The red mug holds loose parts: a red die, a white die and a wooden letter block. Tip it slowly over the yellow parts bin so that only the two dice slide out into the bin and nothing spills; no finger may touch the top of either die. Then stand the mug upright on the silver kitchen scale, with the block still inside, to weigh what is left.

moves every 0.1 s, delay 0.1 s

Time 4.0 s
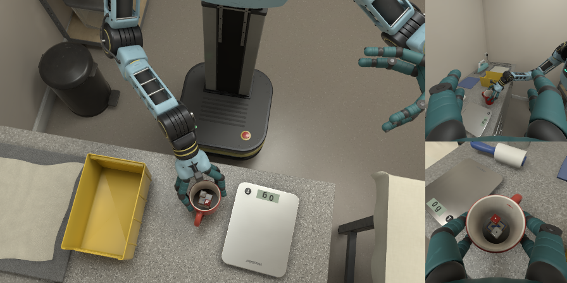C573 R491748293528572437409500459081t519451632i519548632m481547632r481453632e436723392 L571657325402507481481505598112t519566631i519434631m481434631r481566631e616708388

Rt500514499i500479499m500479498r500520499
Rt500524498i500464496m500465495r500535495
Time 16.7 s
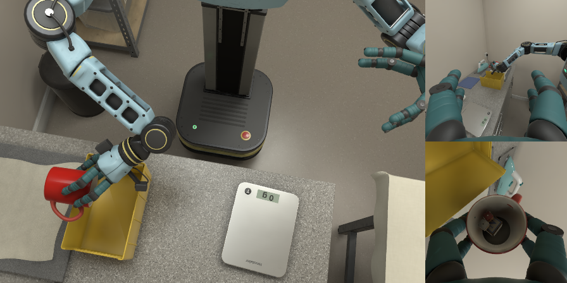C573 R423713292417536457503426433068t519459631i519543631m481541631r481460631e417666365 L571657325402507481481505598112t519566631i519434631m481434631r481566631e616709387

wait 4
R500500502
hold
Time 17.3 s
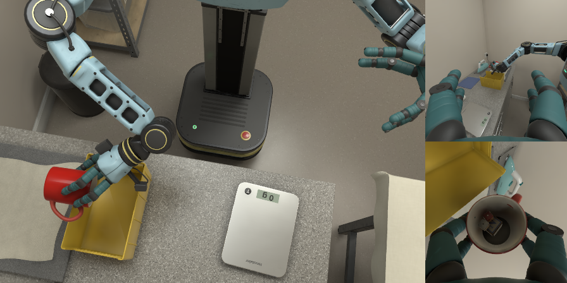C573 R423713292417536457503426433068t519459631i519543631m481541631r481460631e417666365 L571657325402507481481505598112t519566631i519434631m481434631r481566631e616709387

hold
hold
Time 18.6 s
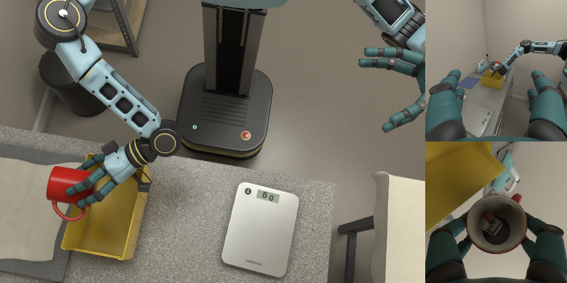C573 R424713292413527458511428431068t519459631i519543631m481541631r481460631e423663363 L571657325402507481481505598112t519566631i519434631m481434631r481566631e616708388

R501498501503501504500i501467494m501467493r501532493
R501498501504501503500i501467494m501467493r501532493
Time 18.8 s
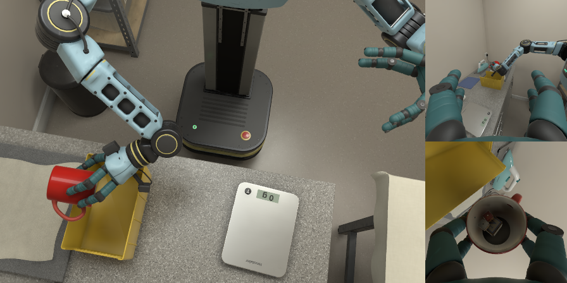C573 R425713292413526459512430430068t519459631i519543631m481541631r481460631e424662362 L571657325402507481481505598112t519566631i519434631m481434631r481566631e616708388

R501498501505501503500i501467494m501467493r501532493
R501498501505501503500i501468494m501467493r501532493
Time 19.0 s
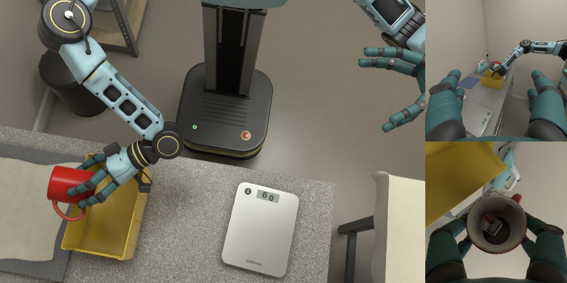C573 R425713292412525460513432428068t519459631i519543631m481541631r481460631e425662362 L571657325402507481481505598112t519566631i519434631m481434631r481566631e616708388

R501499502505502503500i501468494m501467493r501532493
R500499502504502503500i501468494m501467493r501532493
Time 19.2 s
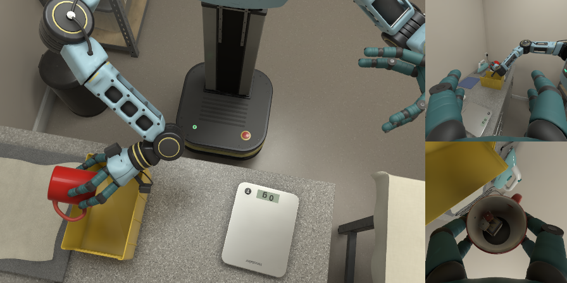C573 R425713292411525462514435425068t519459631i519543631m481541631r481460631e426663361 L571657325402507481481505598112t519566631i519434631m481434631r481566631e616708388

R500499502504501502500i501468494m501467493r501532493
R500498501503501502500i501468494m501467493r501532493
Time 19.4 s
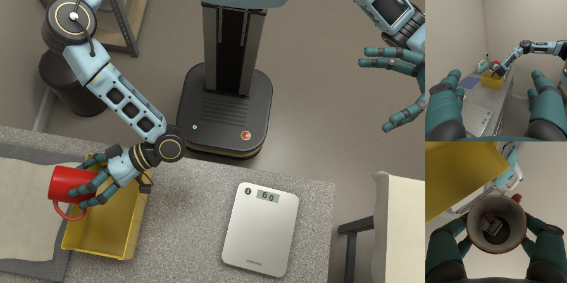C573 R425713292410524463514436424068t519459631i519543631m481541631r481460631e427663361 L571657325402507481481505598112t519566631i519434631m481434631r481566631e616708388

R500498501i501468494m501467493r501532493
R500498501501501501500i501468494m501467493r501532493
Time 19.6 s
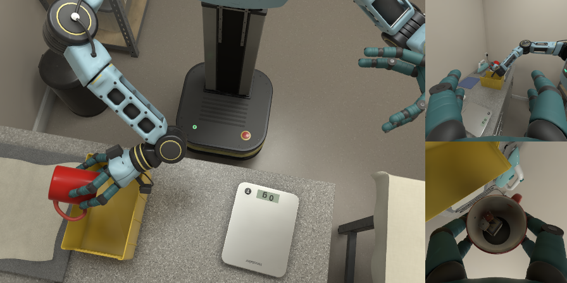C573 R425712292410524464514438423068t519459631i519543631m481541631r481460631e428663361 L571657325402507481481505598112t519566631i519434631m481434631r481566631e616708388

R500499502i501468494m501467493r501532493
Ri501468494m501467493r501532493
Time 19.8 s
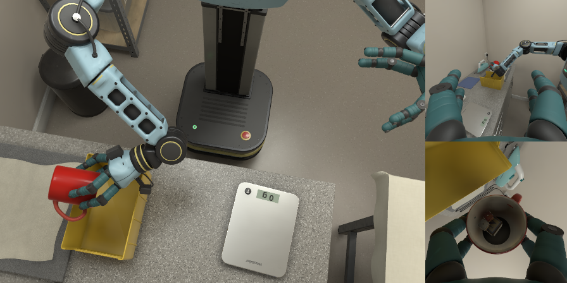C573 R426712292410524465514439422068t519459631i519543631m481541631r481460631e428663361 L571657325402507481481505598112t519566631i519434631m481434631r481566631e616708388

Ri501468494m501467493r501532493
Ri501468494m501467493r501532493
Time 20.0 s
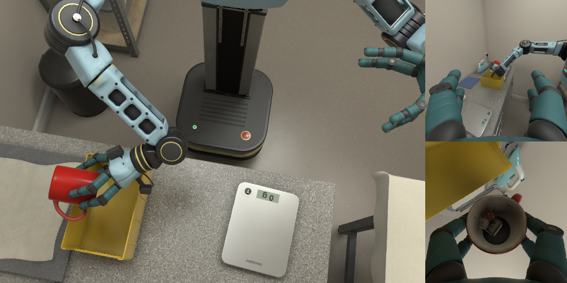C573 R426712292410524465514439422068t519459631i519543631m481541631r481460631e428663361 L571657325402507481481505598112t519566631i519434631m481434631r481566631e616708388

Ri501468494m501467493r501532493
hold
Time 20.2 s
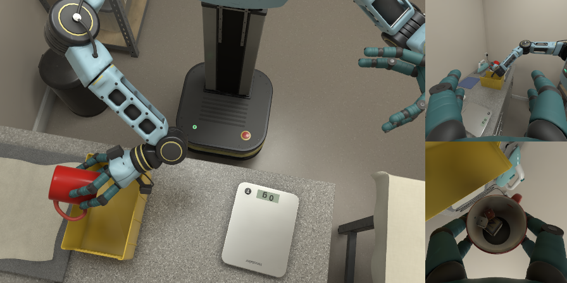C573 R426712292410524465514439422068t519459631i519543631m481541631r481460631e428663361 L571657325402507481481505598112t519566631i519434631m481434631r481566631e616708388

hold
hold
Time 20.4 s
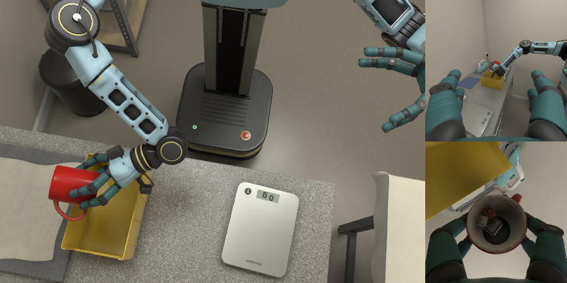C573 R426712292410524465514439422068t519459631i519543631m481541631r481460631e428663361 L571657325402507481481505598112t519566631i519434631m481434631r481566631e616708388

R499499502500500501500
R499499502501500501500
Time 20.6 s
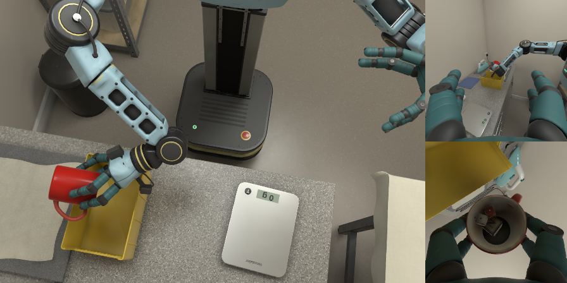C573 R426712292410524465514439422068t519459631i519543631m481541631r481460631e428663361 L571657325402507481481505598112t519566631i519434631m481434631r481566631e616708388

hold
R500498501502500501500
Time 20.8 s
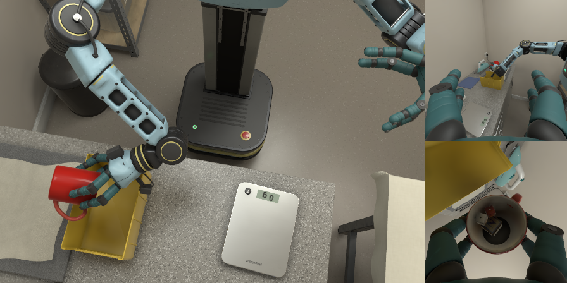C573 R426713292410524465514439422068t519459631i519543631m481541631r481460631e428663360 L571657325402507481481505598112t519566631i519434631m481434631r481566631e616708388

R500498501502501500500
R500498501503501500500
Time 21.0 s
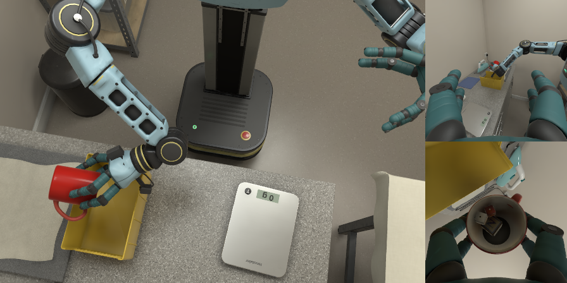C573 R426712292409524465514440421068t519459631i519543631m481541631r481460631e429663360 L571657325402507481481505598112t519566631i519434631m481434631r481566631e616708388

hold
R499499502502501500500
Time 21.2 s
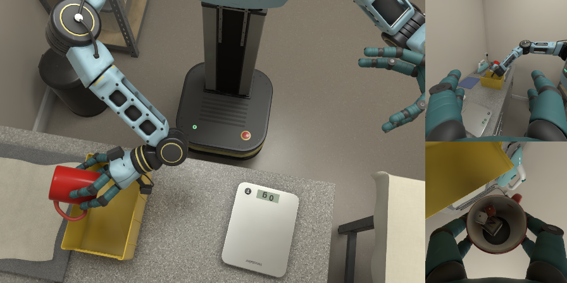C573 R426712292409525466514442420068t519459631i519543631m481541631r481460631e429663360 L571657325402507481481505598112t519566631i519434631m481434631r481566631e616708388

R499499502502501500500
hold
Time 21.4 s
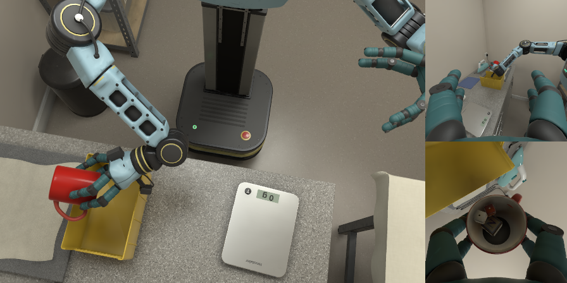C573 R426712292409525467513443419068t519459631i519543631m481541631r481460631e429663360 L571657325402507481481505598112t519566631i519434631m481434631r481566631e616708388

hold
hold
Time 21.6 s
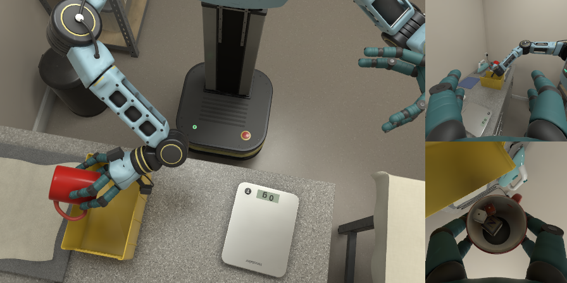C573 R426712292409526468513443419068t519459631i519543631m481541631r481460631e430663360 L571657325402507481481505598112t519566631i519434631m481434631r481566631e616708388

hold
hold
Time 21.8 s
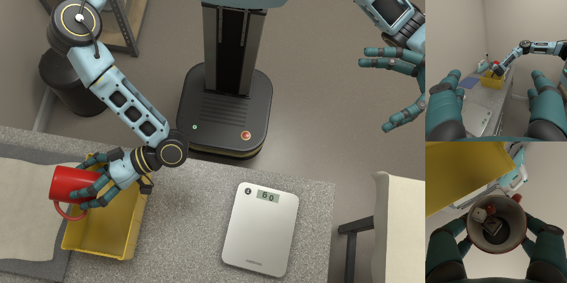C573 R426712292409526468513443419068t519459631i519543631m481541631r481460631e430663360 L571657325402507481481505598112t519566631i519434631m481434631r481566631e616708388

hold
hold
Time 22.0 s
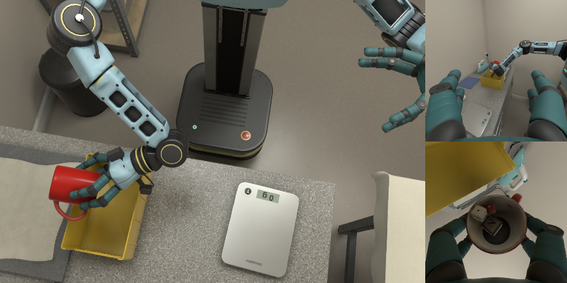C573 R426712292409526468513443419068t519459631i519543631m481541631r481460631e430663360 L571657325402507481481505598112t519566631i519434631m481434631r481566631e616708388

hold
hold
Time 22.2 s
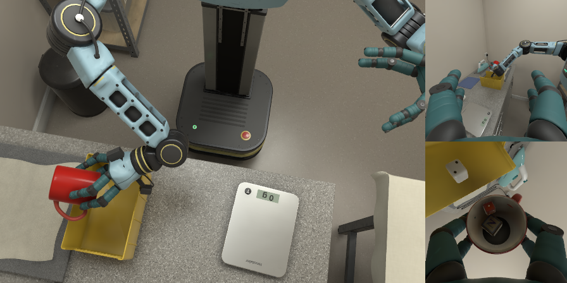C573 R426712292409526468513443419068t519459631i519543631m481541631r481460631e430663360 L571657325402507481481505598112t519566631i519434631m481434631r481566631e616708388

hold
hold
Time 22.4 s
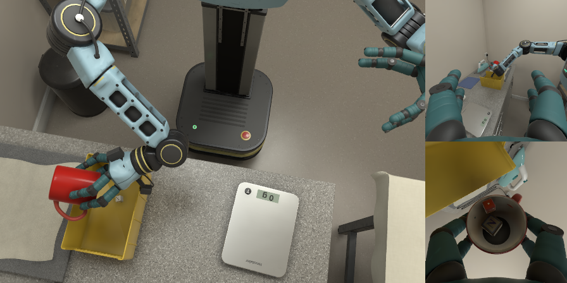C573 R426712292409526468513443419068t519459631i519543631m481541631r481460631e430663360 L571657325402507481481505598112t519566631i519434631m481434631r481566631e616708388

hold
hold
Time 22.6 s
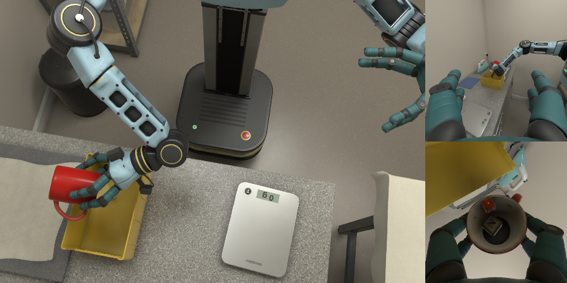C573 R426712292409526468513443419068t519459631i519543631m481541631r481460631e430663360 L571657325402507481481505598112t519566631i519434631m481434631r481566631e616708388

hold
hold
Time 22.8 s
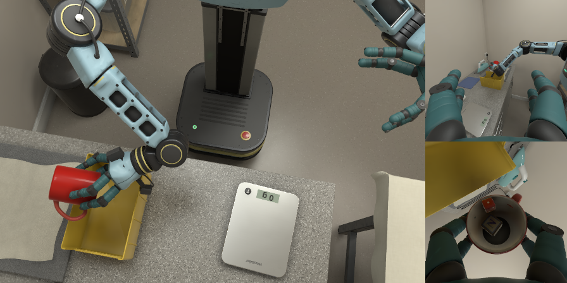C573 R426712292409526468513443419068t519459631i519543631m481541631r481460631e430663360 L571657325402507481481505598112t519566631i519434631m481434631r481566631e616708388

hold
R499498502499500500500
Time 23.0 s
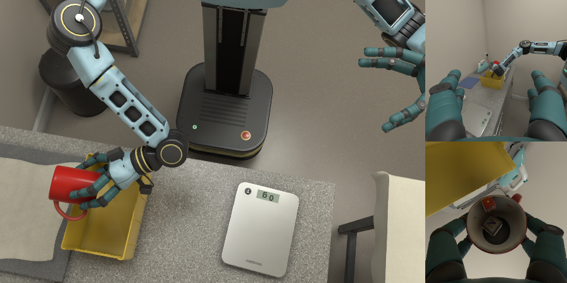C573 R426712292409526468513443419068t519459631i519543631m481541631r481460631e430663360 L571657325402507481481505598112t519566631i519434631m481434631r481566631e616708388

R499499502498499500500
R499499502497499501500
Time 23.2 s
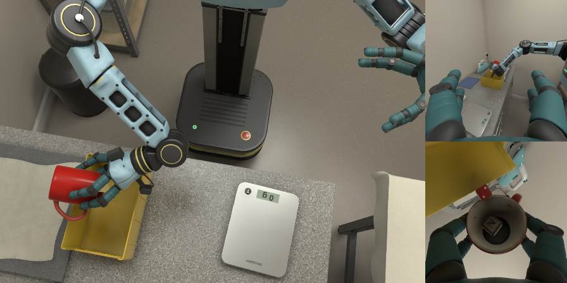C573 R426712292409526468513443419068t519459631i519543631m481541631r481460631e429663360 L571657325402507481481505598112t519566631i519434631m481434631r481566631e616708388

R499499502496499501500
R500499502496499501500
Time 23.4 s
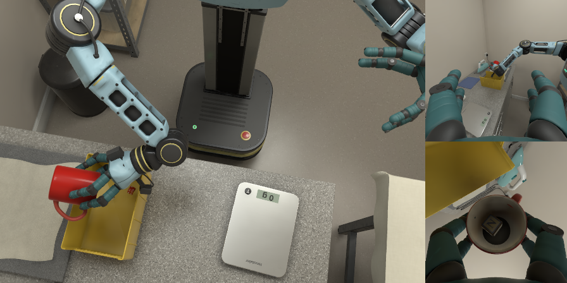C573 R426712292409525466514441420068t519459631i519543631m481541631r481460631e429663360 L571657325402507481481505598112t519566631i519434631m481434631r481566631e616708388

R500499502495498501500
R499499502495498501500
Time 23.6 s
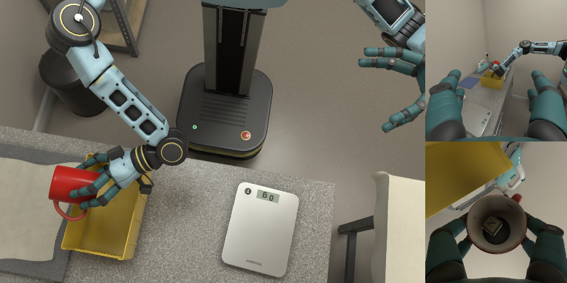C573 R426712292409524465514440421068t519459631i519543631m481541631r481460631e429663360 L571657325402507481481505598112t519566631i519434631m481434631r481566631e616708388

R499499502495498501500
R499499502495498500500
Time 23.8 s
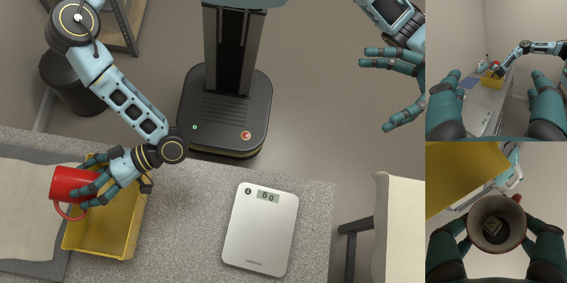C573 R426712292410522463516438423068t519459631i519543631m481541631r481460631e429663360 L571657325402507481481505598112t519566631i519434631m481434631r481566631e616708388

R499499502496498500500
R499499502496499500500
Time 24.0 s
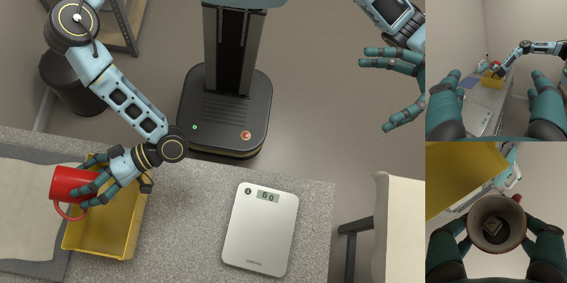C573 R426712292410521462517436425068t519459631i519543631m481541631r481460631e428663361 L571657325402507481481505598112t519566631i519434631m481434631r481566631e616708388

R499499502497499501500
hold
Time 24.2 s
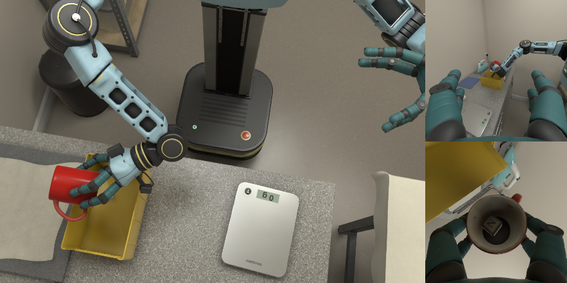C573 R426712292410520461517434427068t519459631i519543631m481541631r481460631e428663361 L571657325402507481481505598112t519566631i519434631m481434631r481566631e616708388

hold
hold
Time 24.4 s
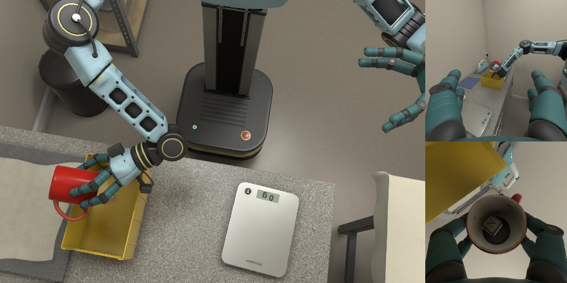C573 R426712292410519460518434427068t519459631i519543631m481541631r481460631e428663361 L571657325402507481481505598112t519566631i519434631m481434631r481566631e616708388

hold
R499499502499500499500
R499498502499500498500
R500498502499500496500
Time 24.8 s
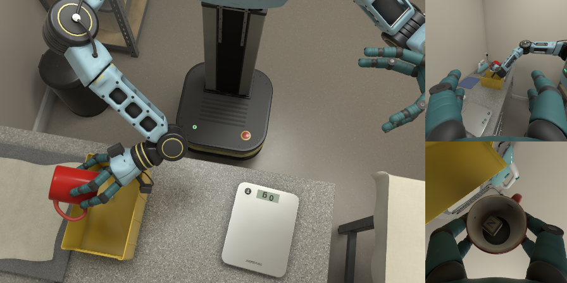C573 R426712292411520460518433428068t519459631i519543631m481541631r481460631e427663361 L571657325402507481481505598112t519566631i519434631m481434631r481566631e616708388

R500497501499500495500
R501496501499501493500
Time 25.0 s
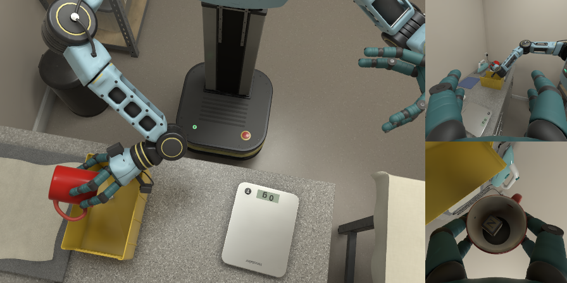C573 R426712292411522460516432428068t519459631i519543631m481541631r481460631e427663361 L571657325402507481481505598112t519566631i519434631m481434631r481566631e616708388

R501496501499501491500
R503496501498501489500
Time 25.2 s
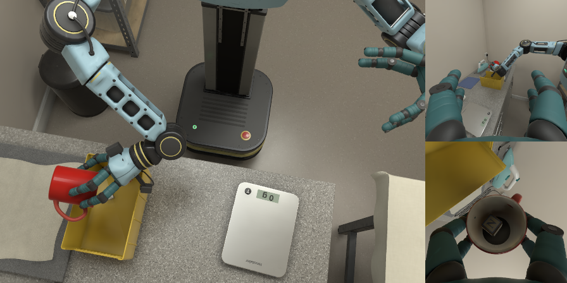C573 R426712292412525460513432428068t519459631i519543631m481541631r481460631e426662361 L571657325402507481481505598112t519566631i519434631m481434631r481566631e616708388

R505495501498501487500e496490502
R509494500497501485500e497488502
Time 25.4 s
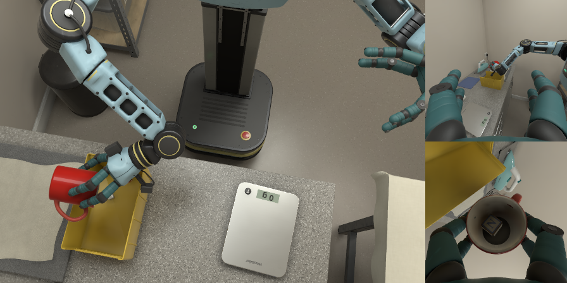C573 R426712292413529460509431429068t519459631i519543631m481541631r481460631e425661362 L571657325402507481481505598112t519566631i519434631m481434631r481566631e616708388

R513493499497501483500
R519494498497502481500
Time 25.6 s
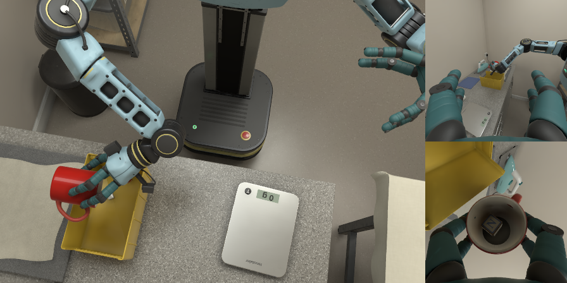C573 R428711291415536461503429430068t519459631i519543631m481541631r481460631e424659362 L571657325402507481481505598112t519566631i519434631m481434631r481566631e616708388

R524494496497502479500
R531494495496502478500
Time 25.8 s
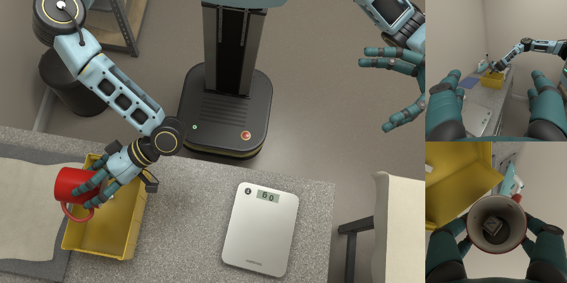C573 R431711291419544461495428431068t519459631i519543631m481541631r481460631e424658362 L571657325402507481481505598112t519566631i519434631m481434631r481566631e616708388

R537494493496502477500
R544495492495502476500
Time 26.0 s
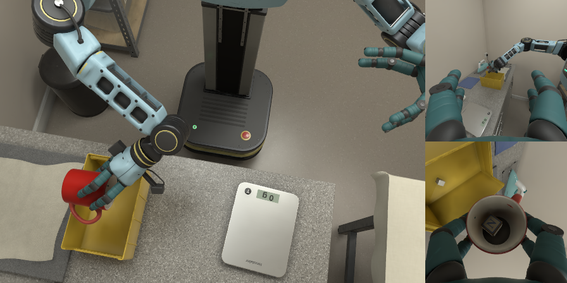C573 R436710290425553461484428432068t519459631i519543631m481541631r481460631e424658362 L571657325402507481481505598112t519566631i519434631m481434631r481566631e616708388

R549495492495502476500
R554497491495501476500
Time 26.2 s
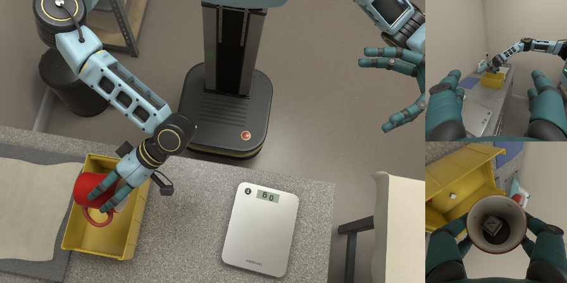C573 R443710288432562460474429434068t519459631i519543631m481541631r481460631e426658362 L571657325402507481481505598112t519566631i519434631m481434631r481566631e616708388

R558497490495501476500
R561498489495501476500
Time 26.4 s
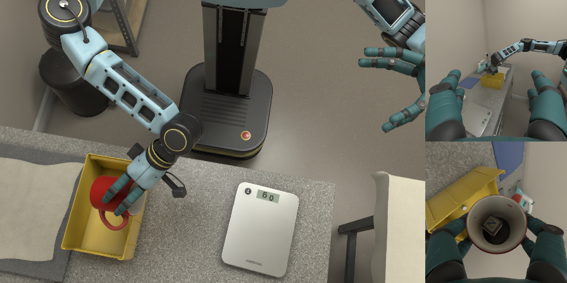C573 R452709286441570459463432437068t519459631i519543631m481541631r481460631e429658361 L571657325402507481481505598112t519566631i519434631m481434631r481566631e616708388

R563499489495502476500
R564501489495502476500
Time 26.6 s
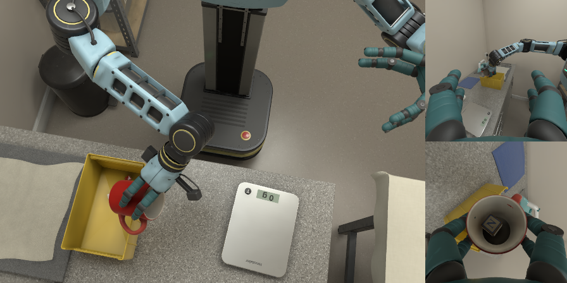C573 R462709284451576458453436439068t519459631i519543631m481541631r481460631e433659359 L571657325402507481481505598112t519566631i519434631m481434631r481566631e616708388

R564502489494502476500
R564503489494501476500
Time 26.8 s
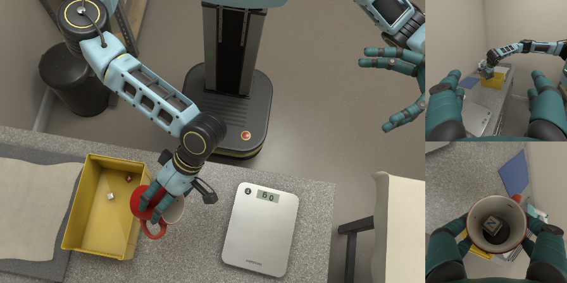C573 R473710282461581457444442441068t519459631i519543631m481541631r481460631e438660358 L571657325402507481481505598112t519566631i519434631m481434631r481566631e616708388

R563504490494501476500
R560506491493501476500
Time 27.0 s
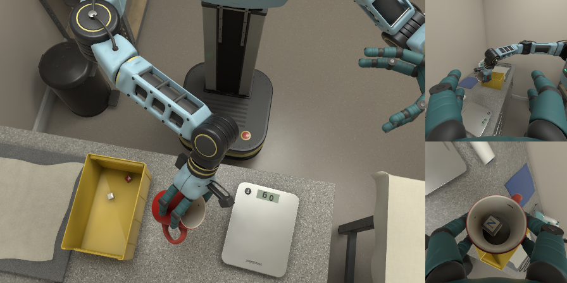C573 R484710279472584454436448444068t519459631i519543631m481541631r481460631e443662358 L571657325402507481481505598112t519566631i519434631m481434631r481566631e616708388

R558508491493501476500
R554510491493502476500
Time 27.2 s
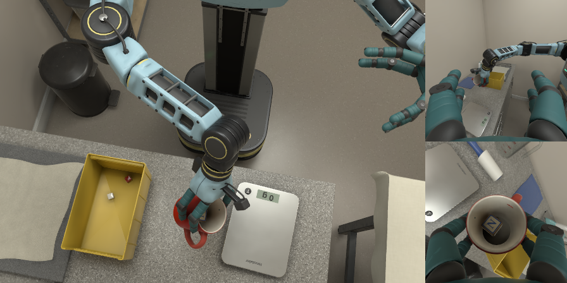C573 R494712277483586452428456446068t519459631i519543631m481541631r481460631e448664357 L571657325402507481481505598112t519566631i519434631m481434631r481566631e616708388

R550513492493502476500
R545515493493502476500
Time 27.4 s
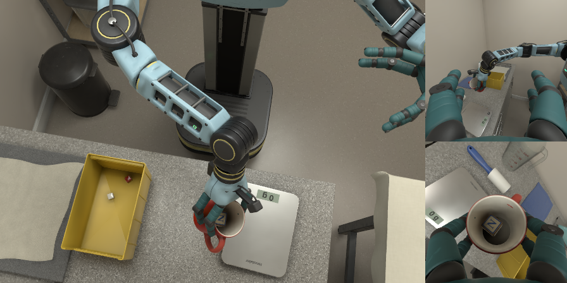C573 R504713275494586449422464448068t519459631i519543631m481541631r481460631e452666357 L571657325402507481481505598112t519566631i519434631m481434631r481566631e616708388

R541517494492501476500
R536521495492501475500
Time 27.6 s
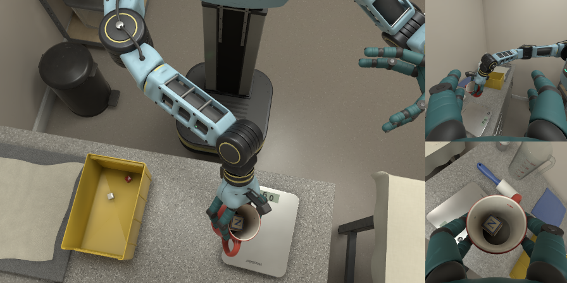C573 R512716274505584446417473451068t519459631i519543631m481541631r481460631e455669358 L571657325402507481481505598112t519566631i519434631m481434631r481566631e616708388

R533527496492501476500
R528536497493501479500
